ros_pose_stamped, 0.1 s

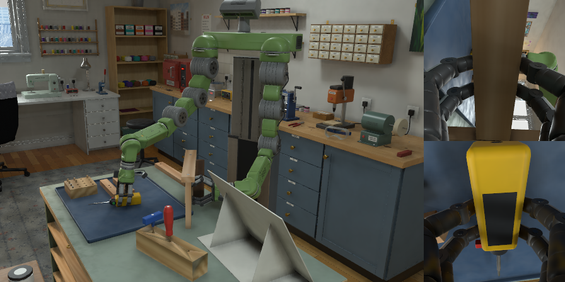R 659 -204 26, 15 -8 -98, 58 82 2, 34, tips 18 -22 143, 18 29 145, -18 29 145, -18 -21 144. L 526 68 97, 65 -76 -2, 2 -1 100, 42, tips 18 31 144, 18 -27 144, -18 -28 144, -18 31 144. Base. Camera 1688 1002 747, -78 -56 -28, -58 81 2
right_pose: {position: {x: 0.6586, y: -0.2040, z: 0.0261}, orientation: {x: 0.301, y: 0.949, z: -0.016, w: 0.086}}
right_gripper: {position: 0.0342}
right_thumb: {thumb_x: 0.0177, thumb_y: -0.0217, thumb_z: 0.1431}
right_index: {index_x: 0.0184, index_y: 0.0286, index_z: 0.1454}
right_middle: {middle_x: -0.0184, middle_y: 0.0293, middle_z: 0.1451}
right_ring: {ring_x: -0.0184, ring_y: -0.0210, ring_z: 0.1436}
left_pose: {position: {x: 0.5256, y: 0.0683, z: 0.0971}, orientation: {x: 0.669, y: 0.253, z: 0.240, w: 0.656}}
left_gripper: {position: 0.0423}
left_thumb: {thumb_x: 0.0179, thumb_y: 0.0310, thumb_z: 0.1439}
left_index: {index_x: 0.0184, index_y: -0.0273, index_z: 0.1441}
left_middle: {middle_x: -0.0184, middle_y: -0.0277, middle_z: 0.1440}
left_ring: {ring_x: -0.0184, ring_y: 0.0307, ring_z: 0.1444}
base: {forward: 0.0000, left: 0.0000, turn_left: 0.000}

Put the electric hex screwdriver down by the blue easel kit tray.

right_pose: {position: {x: 0.6586, y: -0.2041, z: 0.0250}, orientation: {x: 0.301, y: 0.950, z: -0.015, w: 0.085}}
right_gripper: {position: 0.0195}
right_thumb: {thumb_x: 0.0188, thumb_y: 0.0220, thumb_z: 0.1134}
right_index: {index_x: 0.0184, index_y: -0.0337, index_z: 0.0994}
right_middle: {middle_x: -0.0184, middle_y: -0.0331, middle_z: 0.1010}
right_ring: {ring_x: -0.0184, ring_y: 0.0336, ring_z: 0.0949}
left_pose: {position: {x: 0.5261, y: 0.0682, z: 0.0958}, orientation: {x: 0.670, y: 0.254, z: 0.242, w: 0.655}}
left_gripper: {position: 0.0276}
left_thumb: {thumb_x: 0.0177, thumb_y: -0.0180, thumb_z: 0.1165}
left_index: {index_x: 0.0224, index_y: 0.0312, index_z: 0.0991}
left_middle: {middle_x: -0.0144, middle_y: 0.0310, middle_z: 0.1057}
left_ring: {ring_x: -0.0144, ring_y: -0.0314, ring_z: 0.1003}
base: {forward: 0.0000, left: -0.0001, turn_left: -0.001}
